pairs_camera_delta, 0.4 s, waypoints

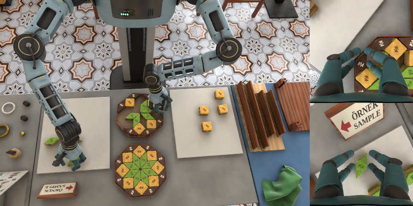R -351 251 964, -20 70 69, -91 -39 13, 33, tips 19 -24 131, 19 25 131, -19 25 131, -19 -24 131. L 34 26 1088, 22 64 73, -73 60 -31, 5, tips 19 13 128, 19 -9 127, -19 -21 131, -19 20 131. Base. Camera 1808, 6 -41 -91

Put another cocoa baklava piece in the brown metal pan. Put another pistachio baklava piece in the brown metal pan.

R: position x=+1 y=+0 z=+0 rotation rx=+0.0 ry=+0.0 rz=+0.0 grip=-20 thumb thumb_x=+0 thumb_y=+10 thumb_z=-3 index index_x=+0 index_y=-14 index_z=-4 middle middle_x=+0 middle_y=-14 middle_z=-4 ring ring_x=+0 ring_y=+15 ring_z=-4 | L: position x=+0 y=+0 z=+0 rotation rx=+0.0 ry=-0.1 rz=+0.0 grip=+30 thumb thumb_x=+0 thumb_y=+13 thumb_z=+3 index index_x=+0 index_y=-17 index_z=+3 middle middle_x=+0 middle_y=-6 middle_z=+0 ring ring_x=+0 ring_y=+7 ring_z=+0 | base forward=+0 left=+0 turn_left=+0.0
